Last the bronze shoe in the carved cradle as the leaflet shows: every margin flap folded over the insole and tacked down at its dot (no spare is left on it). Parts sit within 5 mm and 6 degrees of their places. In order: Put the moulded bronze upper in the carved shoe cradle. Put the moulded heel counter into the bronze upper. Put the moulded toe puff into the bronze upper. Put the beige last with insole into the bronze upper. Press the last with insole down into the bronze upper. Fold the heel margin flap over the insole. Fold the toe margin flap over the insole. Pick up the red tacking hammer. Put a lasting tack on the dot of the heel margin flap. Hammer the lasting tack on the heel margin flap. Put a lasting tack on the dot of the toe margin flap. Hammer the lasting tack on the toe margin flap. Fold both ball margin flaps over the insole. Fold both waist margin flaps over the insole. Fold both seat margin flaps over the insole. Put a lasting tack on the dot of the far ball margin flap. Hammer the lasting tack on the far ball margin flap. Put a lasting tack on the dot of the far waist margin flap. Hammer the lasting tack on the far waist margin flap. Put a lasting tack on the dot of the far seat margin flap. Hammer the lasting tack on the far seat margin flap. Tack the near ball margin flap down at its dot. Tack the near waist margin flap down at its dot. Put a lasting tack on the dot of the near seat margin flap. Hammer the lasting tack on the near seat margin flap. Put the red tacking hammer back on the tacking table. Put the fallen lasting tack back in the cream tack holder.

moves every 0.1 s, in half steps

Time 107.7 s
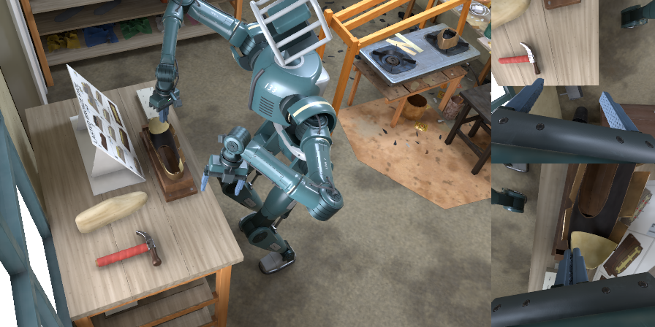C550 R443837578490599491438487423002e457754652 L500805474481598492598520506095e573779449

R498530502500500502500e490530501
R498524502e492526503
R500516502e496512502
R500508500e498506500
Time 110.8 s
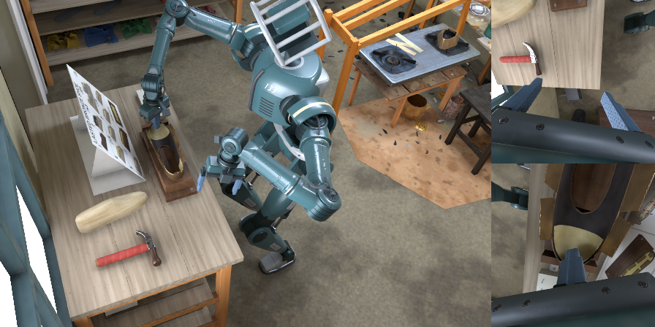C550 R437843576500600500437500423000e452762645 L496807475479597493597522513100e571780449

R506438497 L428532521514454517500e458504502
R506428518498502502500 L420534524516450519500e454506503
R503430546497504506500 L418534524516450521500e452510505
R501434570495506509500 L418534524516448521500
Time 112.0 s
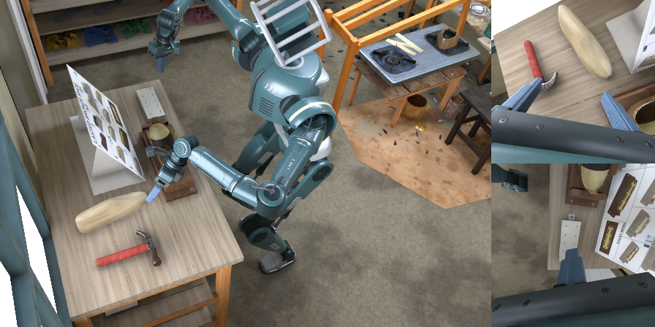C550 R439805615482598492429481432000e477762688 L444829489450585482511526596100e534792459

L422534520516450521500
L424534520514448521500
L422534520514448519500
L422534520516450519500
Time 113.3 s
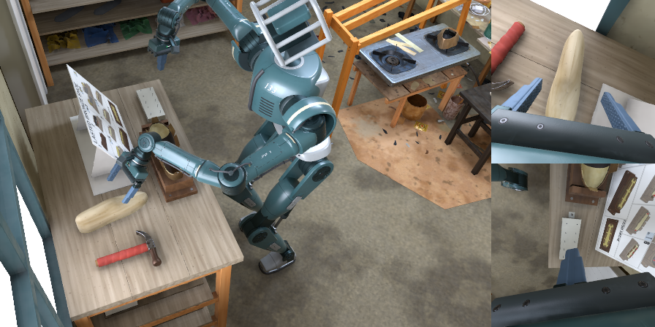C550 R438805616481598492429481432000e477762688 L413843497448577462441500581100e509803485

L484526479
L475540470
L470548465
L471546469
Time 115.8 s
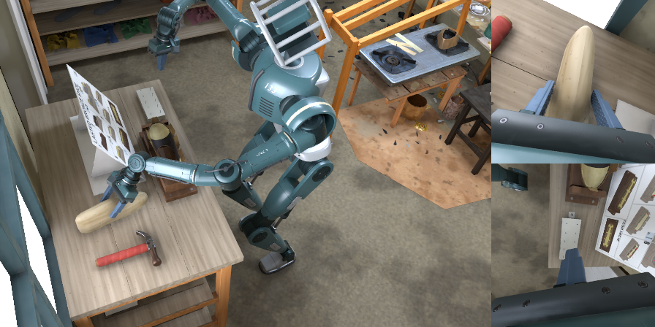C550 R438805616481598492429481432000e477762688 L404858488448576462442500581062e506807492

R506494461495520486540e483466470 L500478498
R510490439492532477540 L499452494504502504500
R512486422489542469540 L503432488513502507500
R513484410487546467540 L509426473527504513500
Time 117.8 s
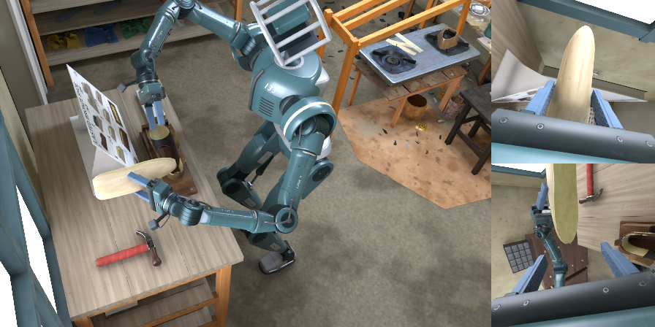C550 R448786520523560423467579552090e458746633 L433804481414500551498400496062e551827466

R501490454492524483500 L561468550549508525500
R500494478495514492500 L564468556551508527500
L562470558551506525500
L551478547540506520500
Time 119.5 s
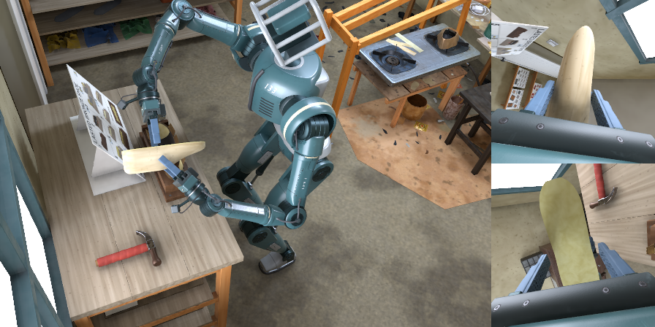C550 R449789504520556420480583553082e458748619 L452795497424453544521417448062e562850486

R504508483
R503504492
R500502498
hold
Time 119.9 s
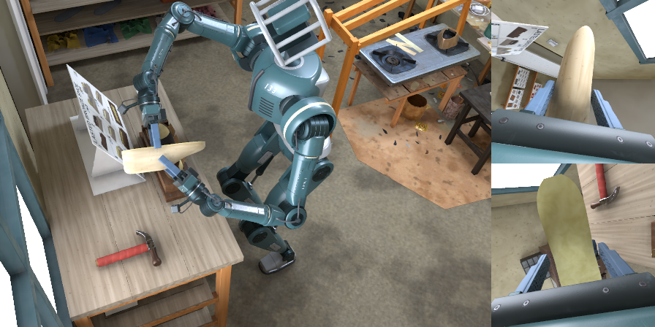C550 R449790501520556420480583553082e458749617 L452795497424453545521417448062e562850486

R500500502500500500460
R500500500500500500460
R500500500500500500460
R500500500500500500460
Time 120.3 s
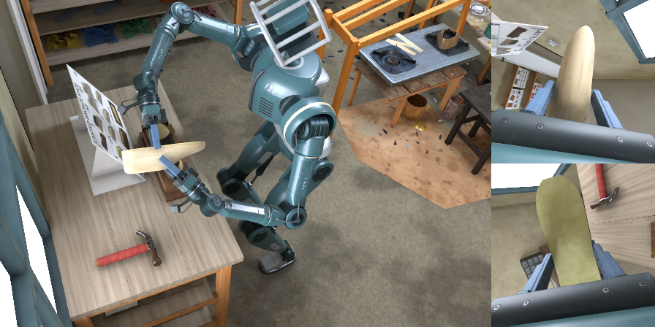C550 R449790501520556420480583553066e458749617 L452795497424453544521417448062e562850486

R502498500500500500490
R502498500500500500490
R500498500500500500490
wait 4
L500500500500500500530
hold
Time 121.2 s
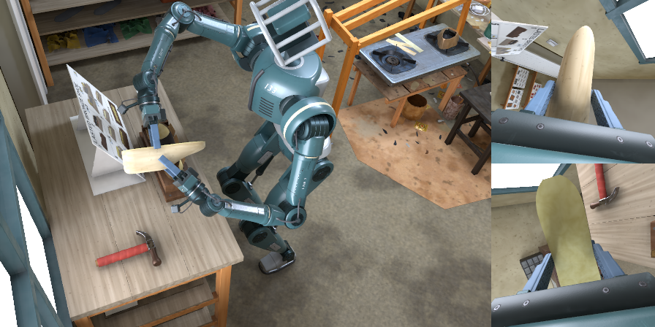C550 R449790501520556420480582553066e458749617 L452795497424453544521418447065e562850486

hold
hold
hold
hold
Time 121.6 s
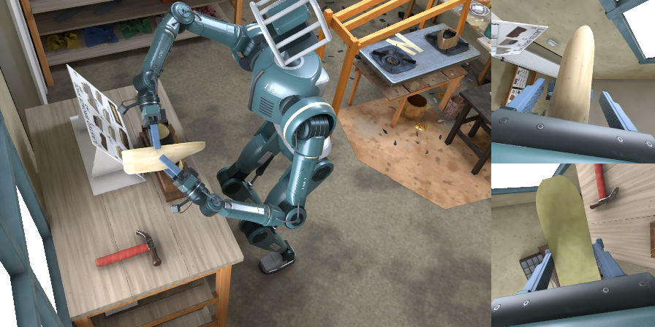C550 R449790501520557420480582553066e458749617 L452795497424453544521418447092e562850486

hold
hold
L510506497
L525516487
R502498502500498500500 L544526476498502502500
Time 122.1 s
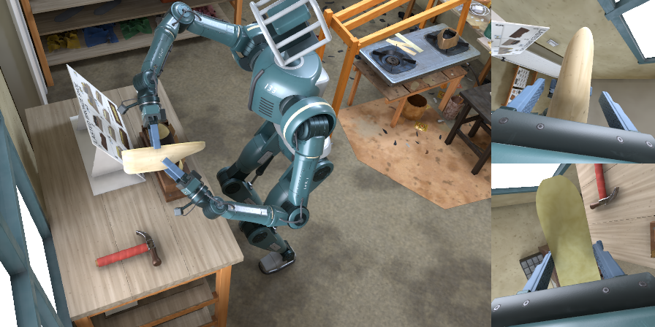C550 R449790501520557420479582553066e458749617 L455798495424453545521418447092e564850487

R504500504500496500500 L561532466494504505500
R507506513506488501500 L560528472485508514500
R513514529513476505500 L547512485474514527500
R518522538517466506500 L534500497467520533500
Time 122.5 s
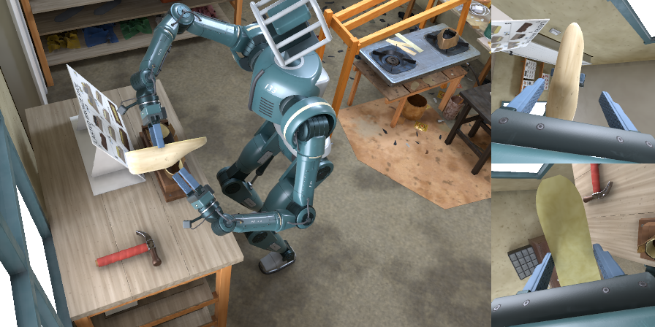C550 R451793506529563428470577556066e458750616 L467802490435450557528414457092e570851488

R520526544521460510500 L528494501461524536500
R523526548523456512500 L528494501460524538500
R523526550521456514500 L528496503460524538500
R519526550519456514500 L528498503459524536500
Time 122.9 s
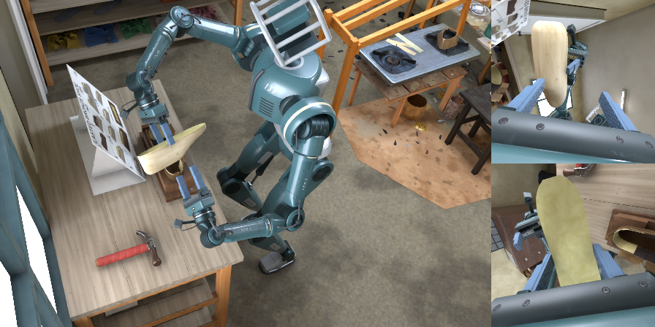C550 R456799516542577452444563553066e458751614 L473801490461457582547415477092e559846481

R517524549518456516500 L528500501459524534500
R517524547516458519500e509488487 L528502499459524534500
R517522547514458519500 L528502499457524534500
R514522545514460519500 L528502499457522532500
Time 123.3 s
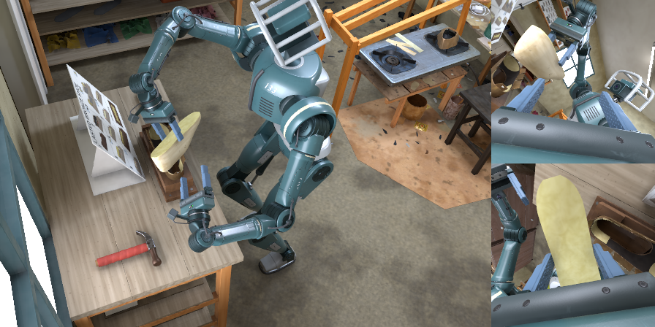C550 R459805527541588476421548538066e459750611 L479802489487479597566425493092e549837474

R512522543512462519500 L526504497457522530500e484442455
R512520543508460521500 L526504495455522531500e496428444
R510520543506460521500 L525504493455522531500e503428449
R508520541506462521500 L523506494455520529500e507426453
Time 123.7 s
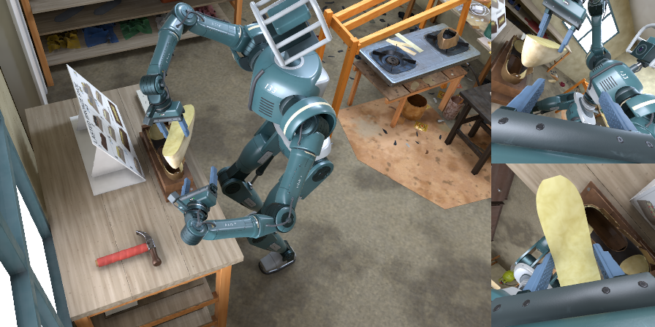C550 R462810536530595493406531514066e461747612 L485803488505512599581442503092e547822464

R510520539504462522500 L523508492455518529500e516422454
R510520539502462522500 L523506490453518529500e520422460
R510518539500462522500 L521506490452518527500e519428468
R508518537498460522500 L519506488452516525500e522434474
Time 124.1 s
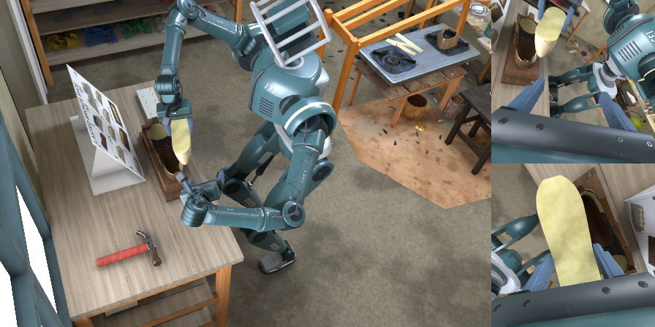C550 R464815545513599501402513485066e462742616 L490805486512548587592462508092e551806455

R508518537498460522500 L519506486450514525500e524436478
R507516531498466518500 L519504484450512523500e532438481
R506510523497476512500 L517504484450510523500e535442485
R503504514499486508500 L516504482450510523500e531454489
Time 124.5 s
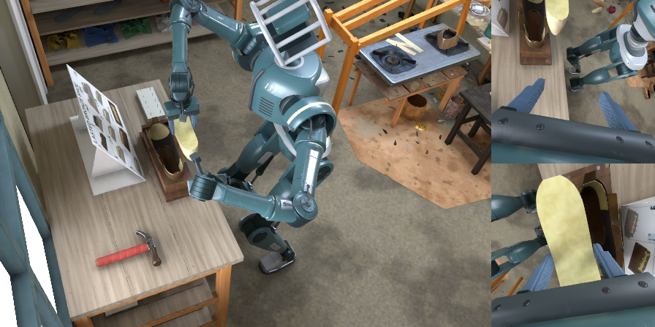C550 R465818551500600500407500463066e463739621 L494806482508579561598483509092e558792451

L516502482450508521500
L516500480448506521500
L514498481446504523500
L514498479446502523500
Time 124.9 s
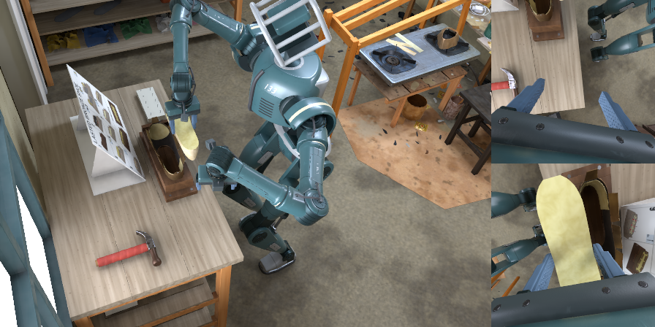C550 R465818551499600500408500461066e464739621 L497806478495597525600503508092e565787449

L516496478446500521500
L514496481454498519500
L509496485465498515500
L505496491479498508500
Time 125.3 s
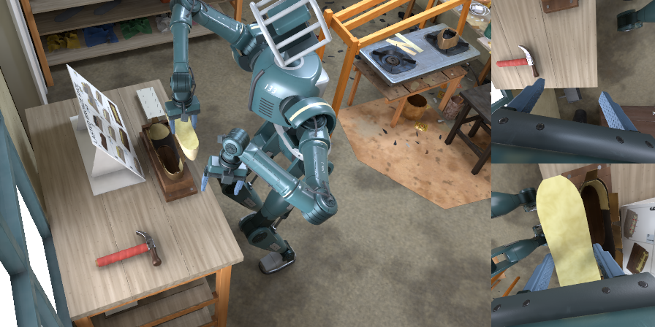C550 R465819551499600500408500461066e464739621 L500805474481598493598519505092e570785449

hold
hold
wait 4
R500496500
hold
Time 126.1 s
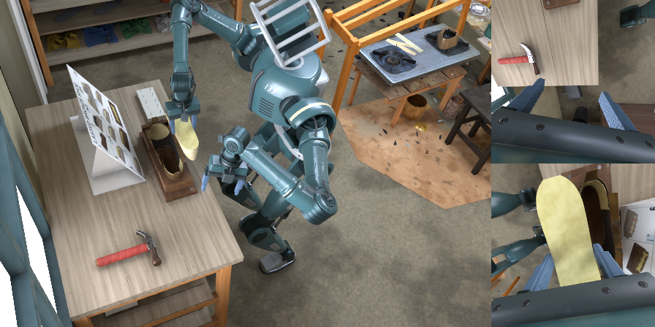C550 R465818551499600500408500461066e464739621 L500805474482598492598519505092e570784449

hold
hold
R487498495498500500500
R471500487
R450504479498500500500e490514483
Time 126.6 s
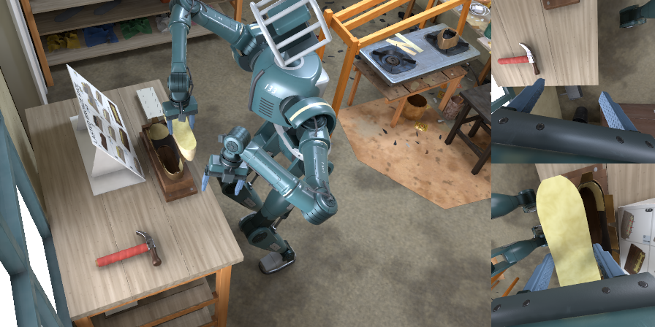C550 R462818549499600499408499462066e463740621 L500805474482598492598519505092e570784449

R437510472498500502500
R447524477498500502500
R468540485
R485552493
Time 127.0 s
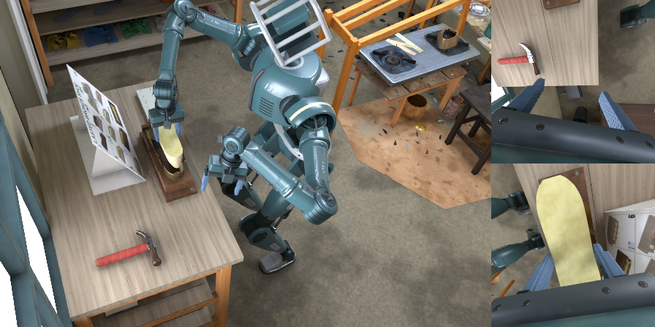C550 R451824545499600498408498461066e460746616 L500805474482598492598519505092e571784449

R496558498
R502550500
R502538502
R500528500
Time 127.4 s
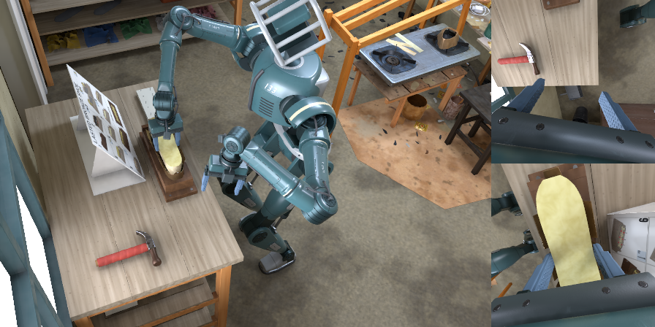C550 R450836544499600498408498461066e458751614 L500805474482598492598519505092e571784449

R502522500
R500512500
R500510502500500500500
R500510502
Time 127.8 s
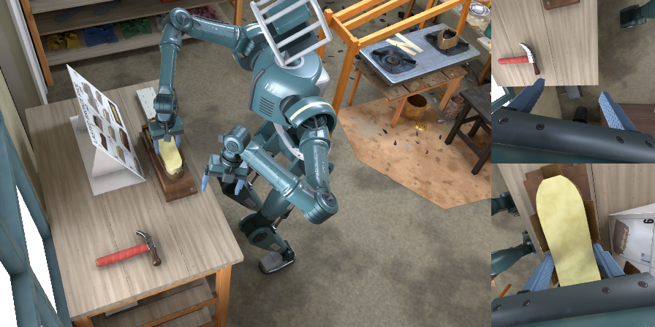C550 R450838544498600498408497461066e457753614 L500805474482598492598519505092e571784449

hold
hold
R500500500500500500500
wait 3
R500500500500500500510
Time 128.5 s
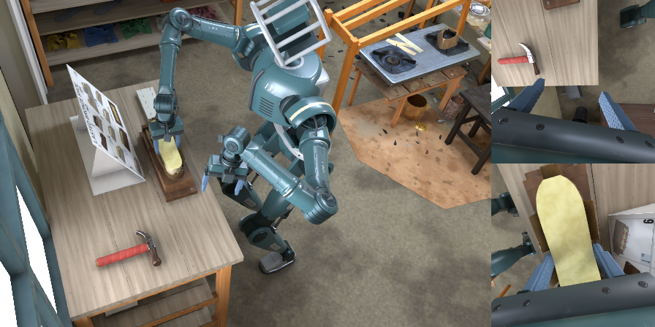C550 R450838544498600497408497461066e457753614 L500805474482598492598519505092e571784449

R500500500500500500504
hold
hold
hold
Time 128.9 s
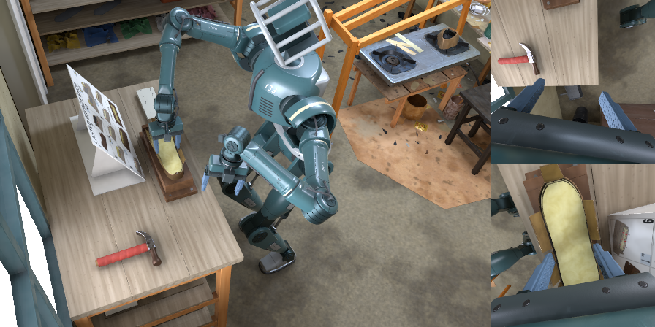C550 R450838544498600497408497462066e457753614 L500805474482598492598519505092e571784449

hold
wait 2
R500500500500500500490
R500500500502500500490
R500492502502500500460
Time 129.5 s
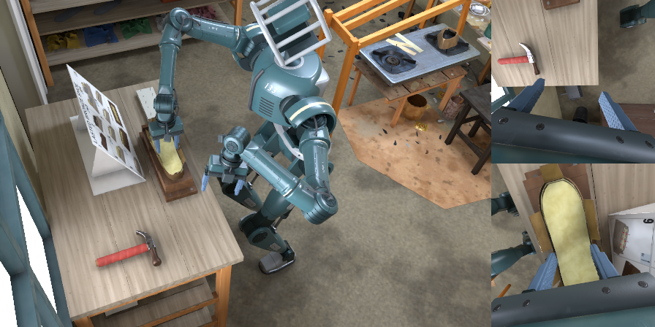C550 R450838544498600498408498462052e457753613 L500805474482598492598519505092e571784449

R500474504502500498460
R498458504502500498460
R496458504502500498462
R498470504
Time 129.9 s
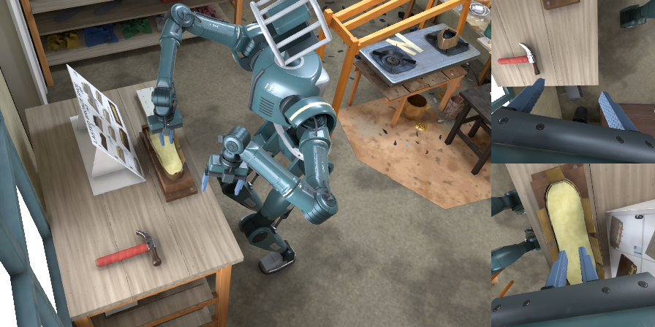C550 R450830545500600499408499461016e458750615 L500805474482598492598519505092e571784449

R498486504
R500496502
hold
hold
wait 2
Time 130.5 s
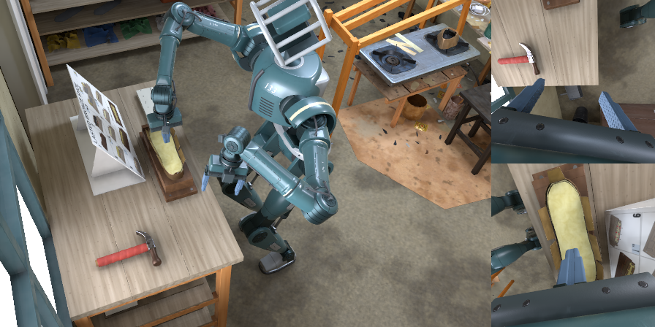C550 R450829546500600499408499461000e458749616 L500805474482598492598519505092e571784449

R500504500
hold
hold
hold
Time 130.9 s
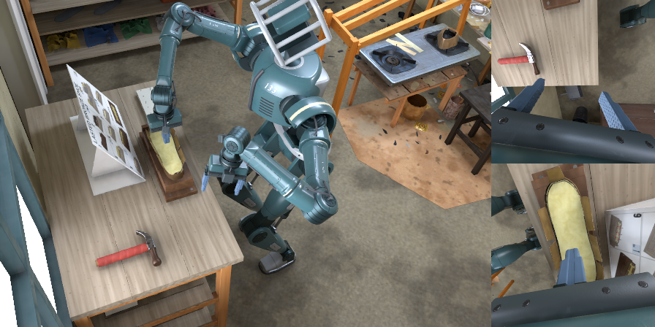C550 R450829546500600499408499461000e458749616 L500805474482598492598519505092e571784449

R510502477
R521506452
R533510424502498500500
R541512404e529520405
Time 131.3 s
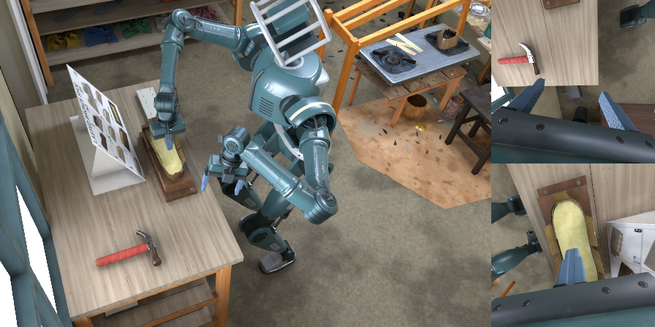C550 R454831536500600500408500461000e460752607 L500805474482598492598519505092e570784449

R544514397
R541516404
R531524427 L500500500
R520532454
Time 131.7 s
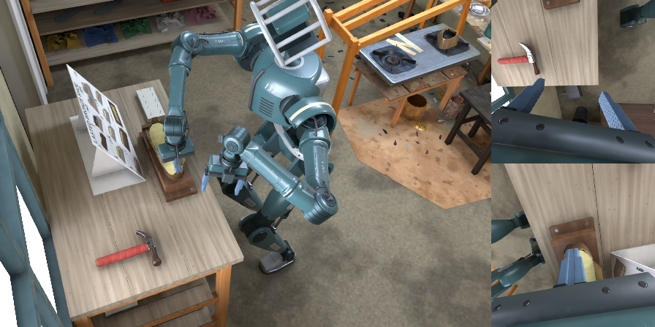C550 R463835516500600501408500461000e467759587 L500805474482598492598519505092e570784449

R505532487
R495526513
R487516527
R485508532
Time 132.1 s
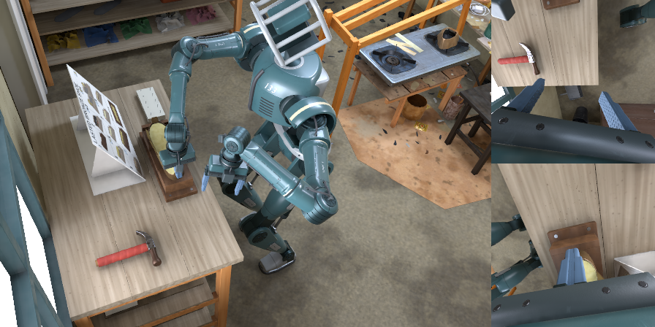C550 R463840516500600500408500461000e466761587 L500805474482598492598519505092e571784449

R487508529
R490510525
R494502517
R493488513
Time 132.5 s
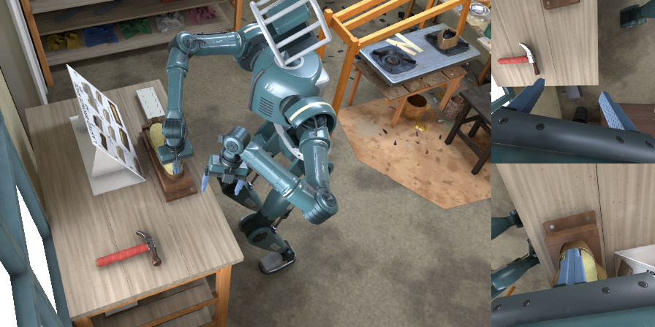C550 R460841522500600500408500461000e464760592 L500805474482598492598519505092e571784449

R492468519
R487456531
R474462559e486462558
R462480586e478466579
